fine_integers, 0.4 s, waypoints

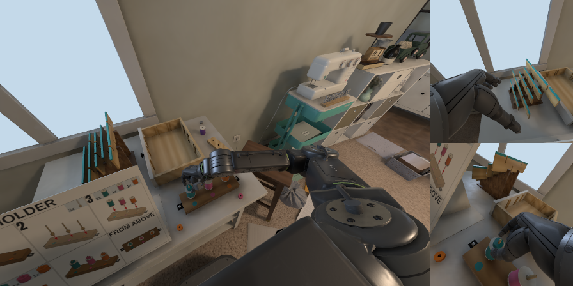R 402 -61 101, -13 29 -95, 93 38 -1, 18, tips 13 18 104, 13 60 105, 6 37 62, -8 33 53, -18 33 48. L 490 344 371, 15 -48 -87, -96 -29 0, 81, tips 13 10 103, 18 -89 104, 3 -90 105, -11 -90 102, -24 -88 86. Base. Head -26 46. Camera 125 -34 603, 63 -31 -72, -44 -90 0
40185,-6119,10119,-15932,-23711,-2554,1768,1253,1815,10449,1310,6016,10539,567,3670,6162,-791,3340,5303,-1774,3287,4840,49007,34380,37072,22273,-16435,5973,8060,1265,1032,10331,1774,-8904,10425,333,-8953,10525,-1054,-9011,10210,-2363,-8788,8574,0,0,0,-4528,7976

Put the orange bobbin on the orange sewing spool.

40326,-6413,11267,-15802,-23766,-2676,1749,1270,1784,10452,1313,5923,10538,566,3678,6200,-793,3350,5425,-1733,3261,4974,49010,34366,37075,22272,-16438,5985,8060,1262,1028,10332,1775,-8898,10428,333,-8947,10526,-1057,-9014,10208,-2365,-8785,8575,-6,-41,-4,-4557,7972
